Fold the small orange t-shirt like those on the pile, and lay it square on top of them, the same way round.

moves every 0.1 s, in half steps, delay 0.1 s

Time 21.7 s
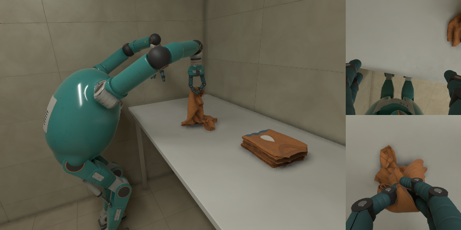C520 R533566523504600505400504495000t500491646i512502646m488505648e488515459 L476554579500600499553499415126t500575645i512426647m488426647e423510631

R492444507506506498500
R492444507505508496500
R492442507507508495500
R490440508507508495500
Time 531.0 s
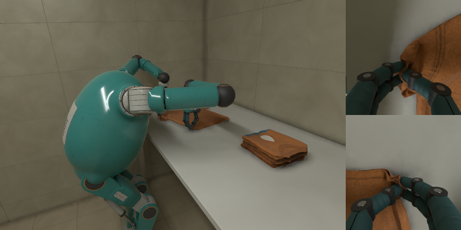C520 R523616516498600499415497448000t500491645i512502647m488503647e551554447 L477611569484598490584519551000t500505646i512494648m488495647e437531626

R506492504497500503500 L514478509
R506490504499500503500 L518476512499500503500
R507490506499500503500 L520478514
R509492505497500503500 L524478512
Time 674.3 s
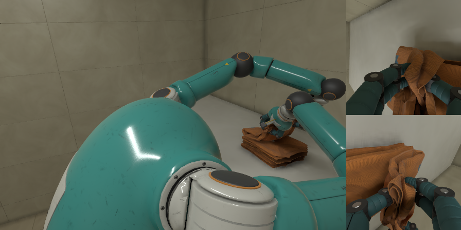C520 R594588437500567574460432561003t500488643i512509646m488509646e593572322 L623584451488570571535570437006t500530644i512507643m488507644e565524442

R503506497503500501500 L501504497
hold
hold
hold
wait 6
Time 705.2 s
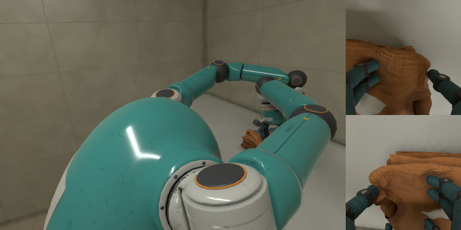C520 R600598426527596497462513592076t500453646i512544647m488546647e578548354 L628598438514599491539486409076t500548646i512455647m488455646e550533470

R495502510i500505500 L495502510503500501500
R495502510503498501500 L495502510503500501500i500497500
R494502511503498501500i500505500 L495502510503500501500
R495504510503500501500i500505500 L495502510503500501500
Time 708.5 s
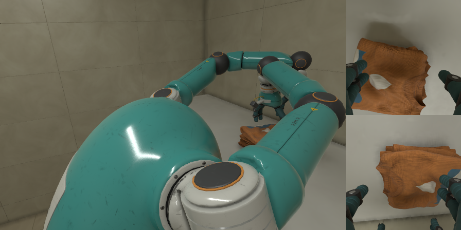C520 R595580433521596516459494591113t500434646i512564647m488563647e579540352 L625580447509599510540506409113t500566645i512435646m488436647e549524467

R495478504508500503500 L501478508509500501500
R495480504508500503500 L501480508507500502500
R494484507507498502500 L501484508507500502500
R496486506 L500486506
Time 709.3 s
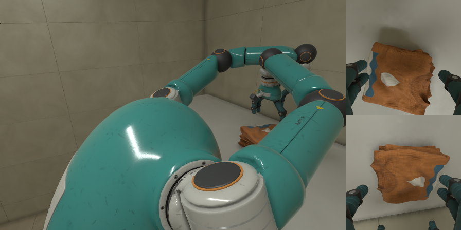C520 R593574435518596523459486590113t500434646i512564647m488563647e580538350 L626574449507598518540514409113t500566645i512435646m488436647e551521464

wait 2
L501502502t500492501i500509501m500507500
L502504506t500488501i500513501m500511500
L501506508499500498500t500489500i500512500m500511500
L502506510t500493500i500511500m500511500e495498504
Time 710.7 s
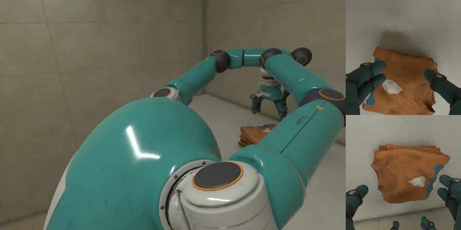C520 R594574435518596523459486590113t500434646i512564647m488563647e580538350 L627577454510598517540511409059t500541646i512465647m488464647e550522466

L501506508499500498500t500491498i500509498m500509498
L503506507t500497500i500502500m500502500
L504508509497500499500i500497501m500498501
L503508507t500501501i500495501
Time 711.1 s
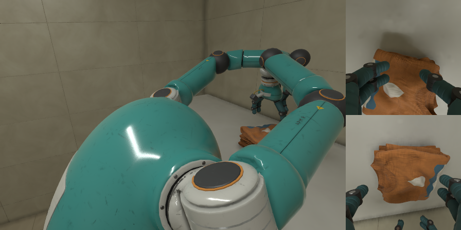C520 R594574435518596523459486590113t500434646i512564647m488563647e580538350 L628579456511598516540511409047t500534645i512470646m488470646e549523467

L503508507499500498500m500497500
L503506507
L504506509
L504508509499500498500
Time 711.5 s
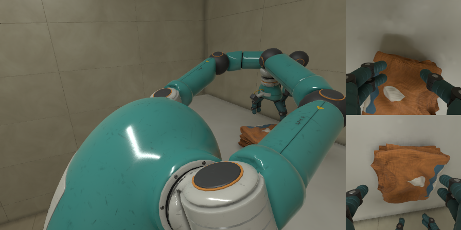C520 R594574435518596523459486590113t500434646i512564647m488563647e580538350 L628580457511598516540510409052t500535646i512466647m488466646e549524468

L503510507
L503508507
L505508507497500499500
L505508507
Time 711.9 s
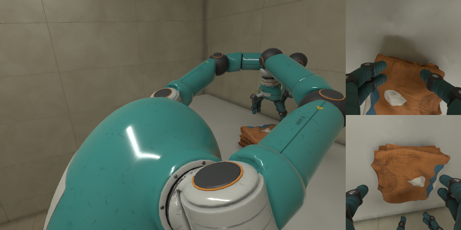C520 R594574435518596523459486590113t500434646i512564647m488563647e580538350 L629582459512598515540509409052t500535646i512466647m488466646e549525468

L503508507499500498500
L505506507
L505508507499500498500
L504508505
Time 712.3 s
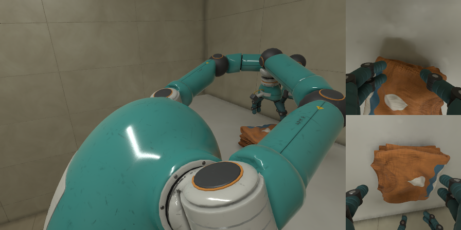C520 R594574435518596523459486590113t500434646i512564647m488563647e580538350 L630584461513598514541507409052t500535646i512466647m488466646e549526469

L504508505499500498500
L505508507
L505508507
L505508507499500498500
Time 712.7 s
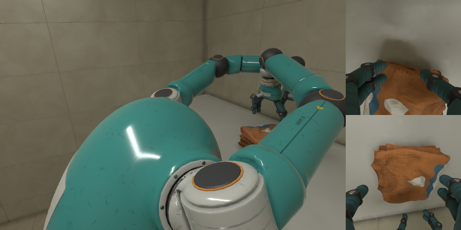C520 R594574435518596523459486590113t500434646i512564647m488563647e580538350 L631586462514598514541507409052t500535646i512466647m488466646e549527469

L506508504
L507508506497500499500
L506510504
L504510505
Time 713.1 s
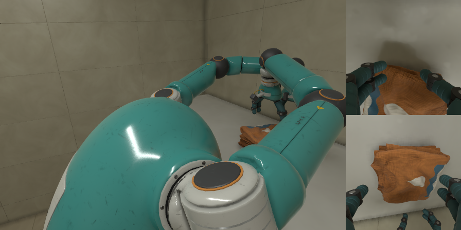C520 R594574435518596523459486590113t500434646i512564647m488563647e580538350 L632587463515598512541505409052t500535646i512466647m488466646e549528469

L507508506499500498500
L507506506
L507506506
L507508506
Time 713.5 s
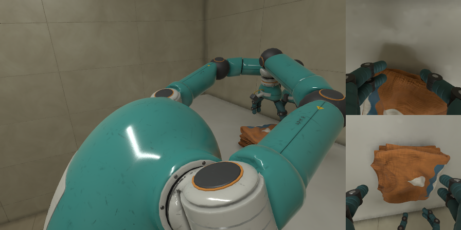C520 R594574435518596523459486590113t500434646i512564647m488563647e580538350 L634589464516598512541504409052t500535646i512466647m488466646e550530469

L507508506497502499500
L506508504
L506508504
L506508504
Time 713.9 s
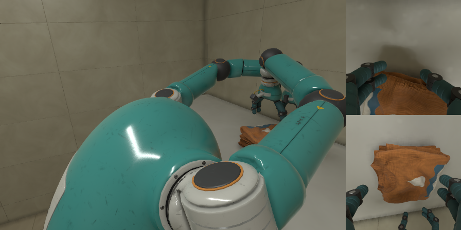C520 R594574435518596523459486590113t500434646i512564647m488563647e580538350 L635591465517598510540503408052t500535646i512466647m488466646e551531469

L507508506
L507508506497500499500
L506508504
L506508504
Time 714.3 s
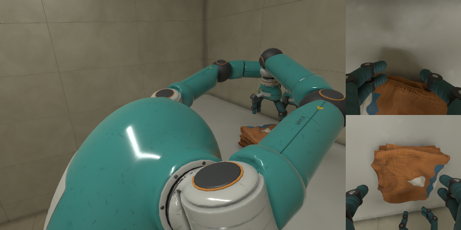C520 R594574435518596523459486590113t500434646i512564647m488563647e580538350 L636593467517598509540502408052t500535646i512466647m488466646e552532468

L506508504
L504510505497500499500
L503510503
L503510503
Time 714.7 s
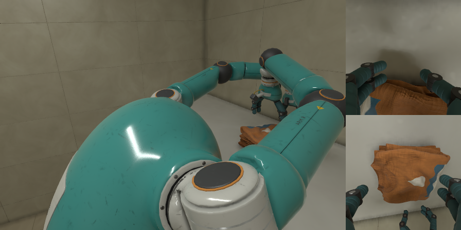C520 R594574435518596523459486590113t500434646i512564647m488563647e580538350 L637595467517598508540501408052t500535646i512466647m488466646e553534468

L502510499
L500512500
L498512501
L498512501
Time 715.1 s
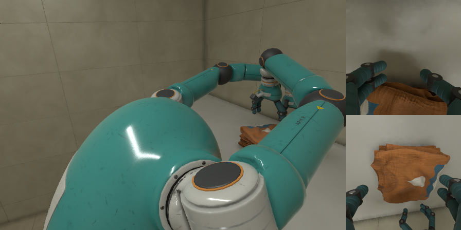C520 R594574435518596523459486590113t500434646i512564647m488563647e580538350 L638597468517598508540500408052t500535646i512466647m488466646e553535468

L498510501
L498510501
L500512500
L500512500
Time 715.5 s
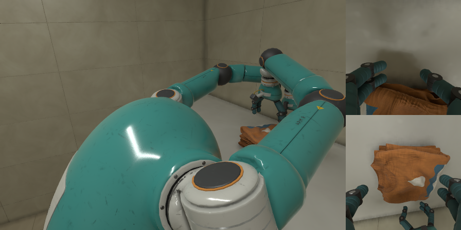C520 R594574435518596523459486590113t500434646i512564647m488563647e580538350 L637600468517598508540500408052t500535646i512466647m488466646e553536469

L497512499
L496510500
L496510500
L493508498
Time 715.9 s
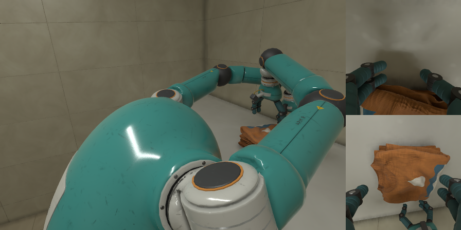C520 R594574435518596523459486590113t500434646i512564647m488563647e580538350 L637602468518598508540500408052t500535646i512466647m488466646e552537469

L490504497
L489502498
L490502497
L490502497
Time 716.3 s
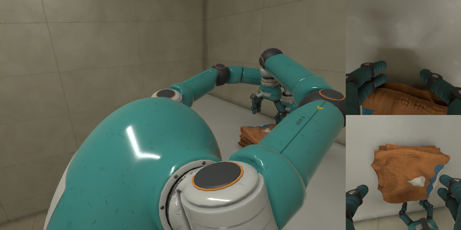C520 R594574435518596523459486590113t500434646i512564647m488563647e580538350 L635603467518598508540500408052t500535646i512466647m488466646e551537471

L489500498
L489500498
L489500500
L489500500
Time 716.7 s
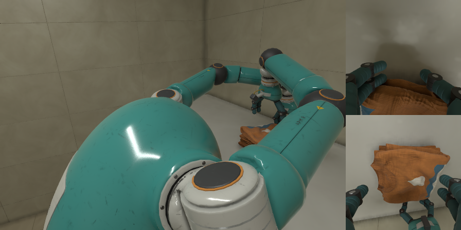C520 R594574435518596523459486590113t500434646i512564647m488563647e580538350 L633603467518598508540500408052t500535646i512466647m488466646e549536472

L489500500
L489500498
L491500499
hold
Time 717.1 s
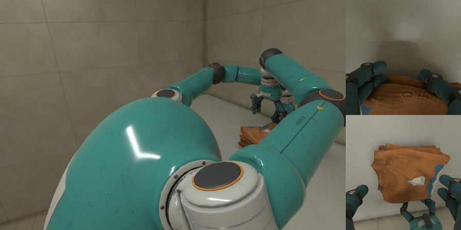C520 R594574435518596523459486590113t500434646i512564647m488563647e580538350 L630603466518598508540500408052t500535646i512466647m488466646e547535474

hold
L503494501t500503500i500497500m500497500
L505486502t500512500i500488500m500488500
L506480504t500514500i500486500m500486500
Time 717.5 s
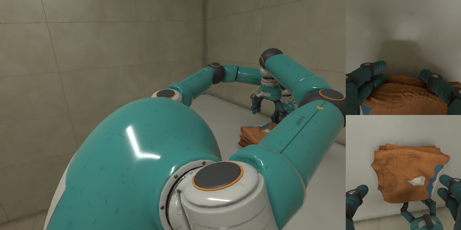C520 R594574435518596523459486590113t500434646i512564647m488563647e580538350 L630602467518598508540500408055t500537646i512464647m488465646e547535474

L506478504e504490494
L508476503m500494500e502488493
L507476502e503488492
L504478500t500501500
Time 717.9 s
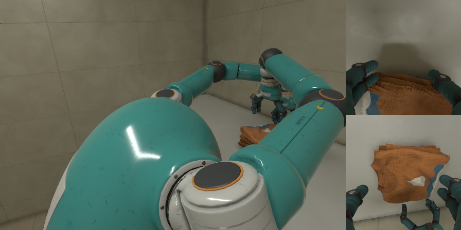C520 R594574435518596523459486590113t500434646i512564647m488563647e580538350 L632597467518598508540500408080t500549646i512452647m488452647e547533473

L504474499
L502474495501500502500
L502476493
L502476489499500503500
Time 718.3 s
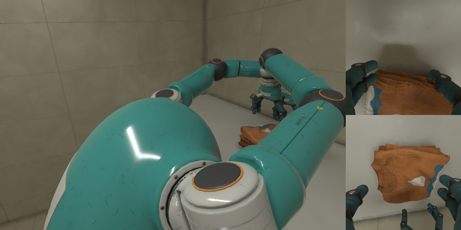C520 R594574435518596523459486590113t500434646i512564647m488563647e580539350 L632592467517598508540501408081t500550646i512452647m488451647e548531472

L499474487500500504500
L500476483
L499476481501500502500
L498478477501500502500
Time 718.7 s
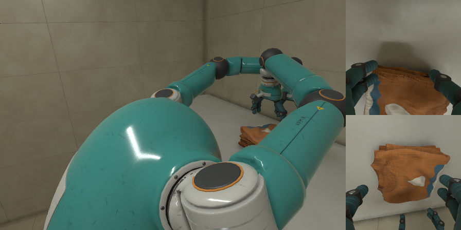C520 R594574435518596523459486590113t500434646i512564647m488563647e580539350 L632587464515599508540502408081t500550646i512452647m488451647e549529470

L499478475501500504500
L498480473
L495480472501500502500
L495484472
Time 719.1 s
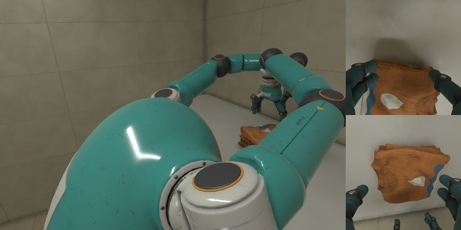C520 R594574435518596523459486590113t500434646i512564647m488563647e580539350 L632582458513599509540503408081t500550646i512452647m488451647e550527467

L495486472501500502500
L495486472
L494488472501500502500
L492490475
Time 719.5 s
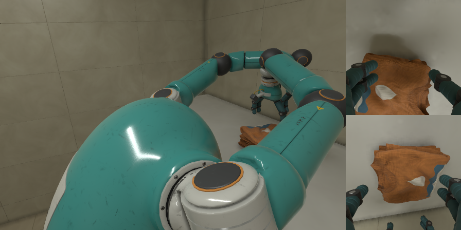C520 R594574435518596523459486590113t500434646i512564647m488563647e580539350 L630579452512599510540504408081t500550646i512452647m488451647e551525466

L494492479501500502500
L497496488
hold
L500500500
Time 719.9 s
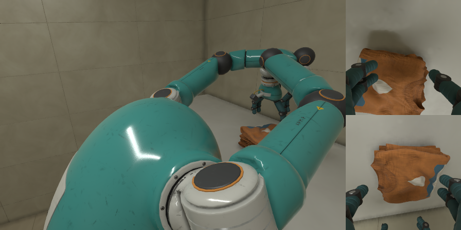C520 R594574435518596523459486590113t500434646i512564647m488563647e580539350 L629577448511599510540505408081t500550646i512452647m488451647e551524465

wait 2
B499505500
B497513500
B495521500
B494526500
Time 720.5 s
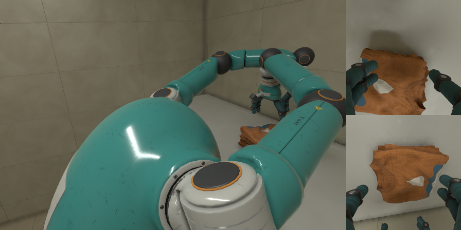C520 R593574437518595524459486590113t500434646i512564647m488563647e579539352 L629577450511599510540505408081t500550646i512452647m488451647e551524467

B494528500
B495525500
B496519500
B498511500
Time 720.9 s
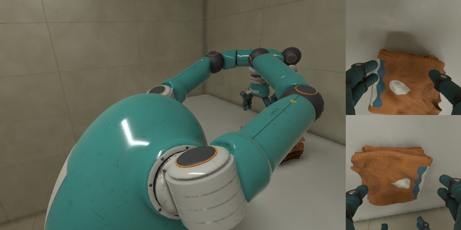C520 R588574448518596523459486590113t500434646i512564647m488563647e574539363 L624577462511599510540505408081t500550646i512452647m488451647e546524478

hold
hold
hold
hold
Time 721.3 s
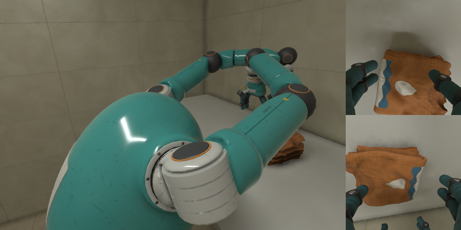C520 R587574451518596523459486590113t500434646i512564647m488563647e573539365 L623577464511599510540505408081t500550646i512452647m488451647e545524480

hold
hold
hold
Rt500502500i500496500m500497500 Lt500496500i500503500m500503500
R501504502t500511500i500489500m500489500 L500504500t500495500m500504500
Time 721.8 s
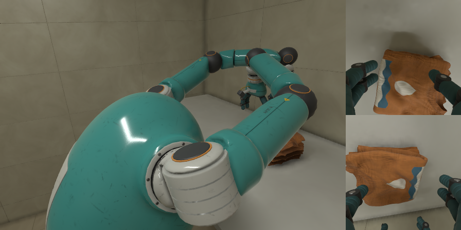C520 R587574451518596523459486590113t500434646i512564647m488563647e573539365 L623577464511599510540505408081t500550646i512452647m488451647e545524480

R503508503498502501500i500489500m500490500 L499508498t500498500i500502500m500502500
R505510502t500508500i500495500m500496500 L499510498498502501500t500496500i500504500m500504500
R503510503497502499500t500499500i500499500 L497508499t500502500i500501500m500501500
R503512503497504499500t500503501i500493501m500494501 L497508499t500498500i500503500m500503500
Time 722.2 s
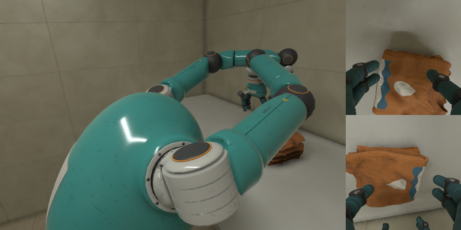C520 R588575451518596522460487590093t500444646i512554646m488554647e573539366 L623579464511599510539505408074t500546646i512454647m488454647e545524480

R503510503t500500499i500498500m500498499 L499510498t500501500i500499500m500499500
R505510502498502501500t500501500m500500499 L499510498498502501500i500499500m500499500
R505510502498502501500t500510500i500493500m500493500 L499510496i500499500m500499500
R503510503497502499500t500501500i500501500m500501500 L497510499
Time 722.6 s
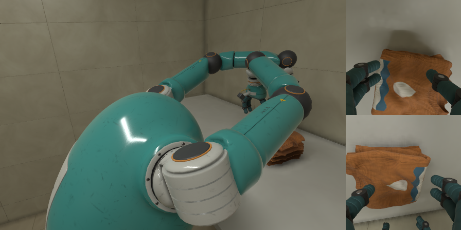C520 R588578452519596520461488591090t500445646i512552647m488552647e572540367 L622581463511599509538504408073t500546646i512455647m488455647e545525481

R503512503497502499500m500501500 L497510499499502503500
R503512503498502501500 L499510498
R503510501498502501500 L501508497
R503510501497502499500 L499508498
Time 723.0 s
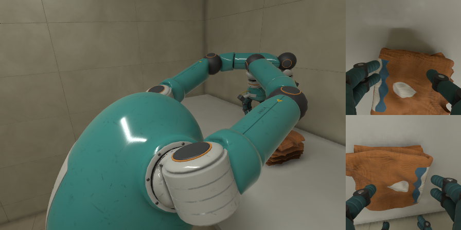C520 R589580452519596519463490592088t500447646i512552647m488552647e571541369 L622583463510599508537504407074t500546646i512455647m488455647e545526481

R503510501497504499500 L497510499498502501500
R501512504 L497510499
R503512503498502501500 L499510498
R504510500498502501500 L499510498498500501500
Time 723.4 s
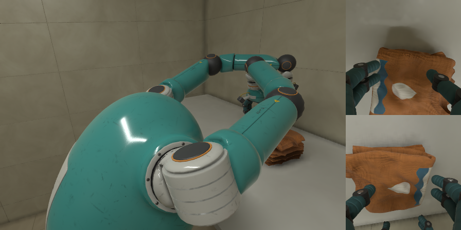C520 R590582453520597517465491593089t500446646i512552647m488553647e570541370 L622585462509599507536503407074t500546646i512455647m488455647e545527482

R503510501497502499500 L499510498498502501500
R501512502497502499500 L500508500
R501512502498502501500 L500510500
R503512501498504501500 L499510498498500501500
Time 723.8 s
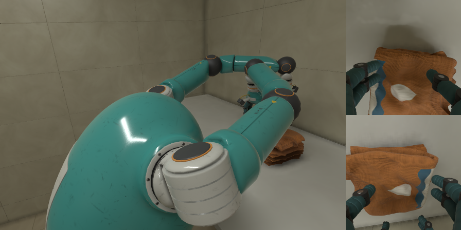C520 R590585453520597515466493594089t500446646i512552647m488553647e568542372 L621587462509599506536502407074t500546646i512455647m488455647e545528482

R503510501 L499510498498502501500
R503510501497502499500 L500510500498502501500
R501512502496502500500 L500510500
R501512502 L499510498
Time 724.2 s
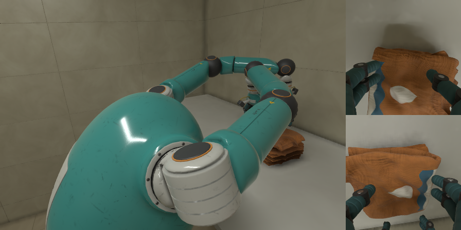C520 R591587453520597513468494595089t500446646i512552647m488553647e567543373 L621589462509600505535501406074t500546646i512455647m488455647e545529482

R501510502498502501500 L499510498498502501500
R500510500498504501500 L500510500
R500512500 L500508500
R500512500497502499500 L500510500
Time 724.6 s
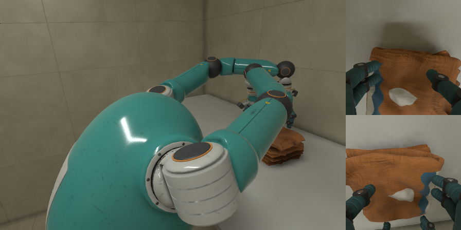C520 R591589453520597510470496595089t500446646i512552647m488553647e565544375 L621591462508600504534501406074t500546646i512455647m488455647e545530483

R501512502 L500510500
R501510502 L500510500
R500512500 L500510500
R500510500 L500510500
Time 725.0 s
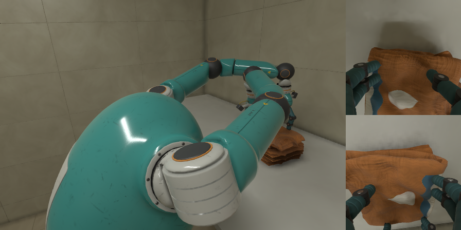C520 R591592453521597509471497596089t500446646i512552647m488553647e565545376 L621593462508600504534501406074t500546646i512455647m488455647e545531483

R500510500 L500510500
R500512500 L500510500
R500512500 L500510500
R500512500 L500510500
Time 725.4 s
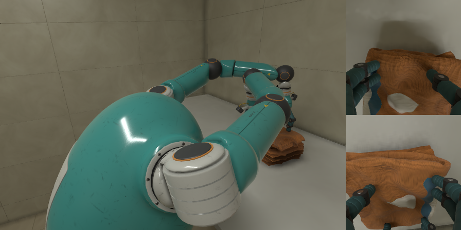C520 R591595453521597509471497596089t500446646i512552647m488553647e565547375 L621596461508600504534501406074t500546646i512455647m488455647e546532483

R500512500 L501510502
R500512500 L501510502
R500510500 L500510500
R500510500 L500510500
